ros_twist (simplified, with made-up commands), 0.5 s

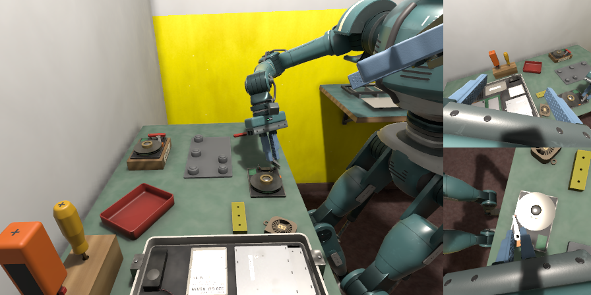R 386 -74 64, -9 42 -90, 98 22 0, 12. L 432 269 381, 81 -36 -46, -54 -78 -33, 110. Base. Camera 657 532 461, -17 -86 -49, -98 22 -3

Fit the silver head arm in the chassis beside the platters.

right_twist: {linear: {x: 0.000, y: 0.000, z: -0.014}, angular: {x: 0.00, y: 0.00, z: -0.03}}
right_gripper: {position: 0.000}
left_twist: {linear: {x: 0.000, y: 0.000, z: 0.000}, angular: {x: 0.00, y: 0.00, z: 0.00}}
left_gripper: {position: 0.110}
cmd_vel: {linear: {x: 0.000, y: 0.000}, angular: {z: 0.000}}
